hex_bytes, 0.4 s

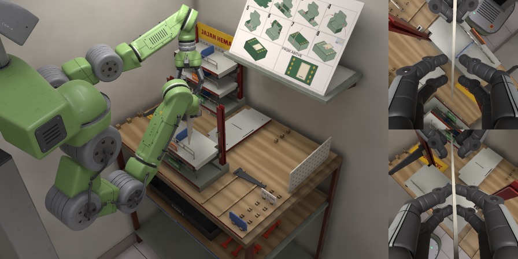R -75 881 1154, 7 73 68, 100 -4 -6, 0, tips 18 -6 146, 18 8 145, -18 7 146, -18 -6 146. L -69 866 1250, 0 97 -26, -100 1 5, 15, tips 19 15 147, 18 -16 147, -18 -16 146, -18 16 146. Base. Camera 2062, -4 64 77, 100 6 0

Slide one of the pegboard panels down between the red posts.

7FE7F97FF800800800FFF8008008008008008008008008008008008007F87FD91B80C81281FE09800800800800800800800800800800800800800800800
